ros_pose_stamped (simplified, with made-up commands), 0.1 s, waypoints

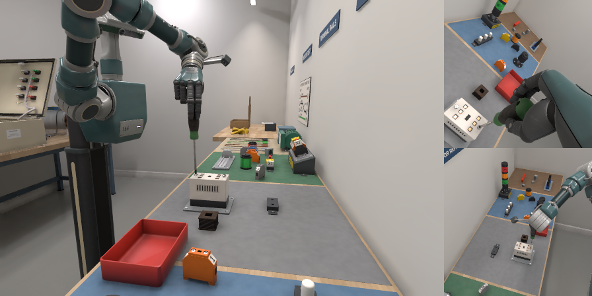R 431 -132 263, 1 -10 -100, 33 -94 10, 24, tips 15 26 124, 24 63 124, 7 66 125, -10 43 56, -22 42 51. Base. Camera 713 -770 302, -30 94 -19, 95 30 0
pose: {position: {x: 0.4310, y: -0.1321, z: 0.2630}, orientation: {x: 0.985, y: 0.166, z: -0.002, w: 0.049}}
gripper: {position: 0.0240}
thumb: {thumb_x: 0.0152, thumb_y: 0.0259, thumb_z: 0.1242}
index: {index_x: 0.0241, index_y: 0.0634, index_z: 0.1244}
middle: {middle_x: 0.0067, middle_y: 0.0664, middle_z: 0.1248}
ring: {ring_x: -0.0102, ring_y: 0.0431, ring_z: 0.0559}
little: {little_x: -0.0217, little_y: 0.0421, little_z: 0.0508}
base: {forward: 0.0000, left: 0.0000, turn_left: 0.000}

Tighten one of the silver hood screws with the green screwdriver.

pose: {position: {x: 0.4320, y: -0.1325, z: 0.2705}, orientation: {x: 0.996, y: 0.071, z: -0.007, w: 0.050}}
gripper: {position: 0.0098}
thumb: {thumb_x: 0.0171, thumb_y: 0.0505, thumb_z: 0.1157}
index: {index_x: 0.0223, index_y: 0.0531, index_z: 0.1213}
middle: {middle_x: 0.0058, middle_y: 0.0526, middle_z: 0.1196}
ring: {ring_x: -0.0106, ring_y: 0.0426, ring_z: 0.0556}
little: {little_x: -0.0213, little_y: 0.0421, little_z: 0.0507}
base: {forward: 0.0000, left: 0.0001, turn_left: 0.000}
